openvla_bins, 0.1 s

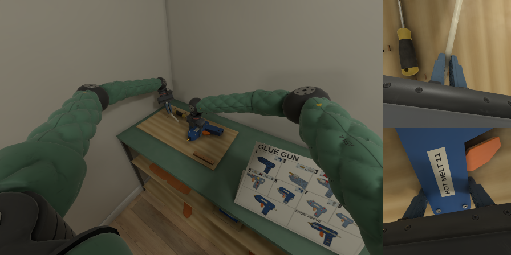R 26 30 951, 0 76 65, 79 40 -46, 70. L -163 -119 1060, 29 92 25, -82 37 -43, 10. Base. Head 20 40. Camera 1481, 0 -76 -65

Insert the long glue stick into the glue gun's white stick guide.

126 129 126 128 117 119 127 128 128 128 128 128 128 0 128 128 128 128 128
